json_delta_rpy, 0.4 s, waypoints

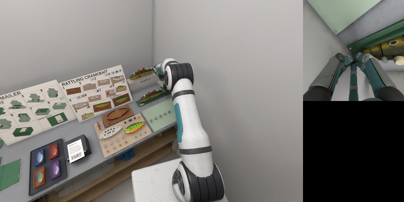R 765 -157 51, 15 -35 -92, 95 32 4, 7, tips 0 -9 145, 12 -3 147, 7 11 147, -7 11 147, -12 -4 146. Base. Camera 19 167 814, 63 -16 -76, -25 -97 0

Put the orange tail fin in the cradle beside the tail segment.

{"arm": {"position": {"x": -0.1, "y": 0.0, "z": -0.1}, "grip": 0.17, "thumb": {"thumb_x": 0.0, "thumb_y": -14.1, "thumb_z": 0.8}, "index": {"index_x": 12.2, "index_y": -2.4, "index_z": 0.3}, "middle": {"middle_x": 6.1, "middle_y": 6.1, "middle_z": -0.4}, "ring": {"ring_x": -5.6, "ring_y": 6.2, "ring_z": -0.9}, "little": {"little_x": -11.3, "little_y": -1.0, "little_z": 0.9}}, "base": {"forward": 0.2, "left": 0.0, "turn_left": 0.0}}
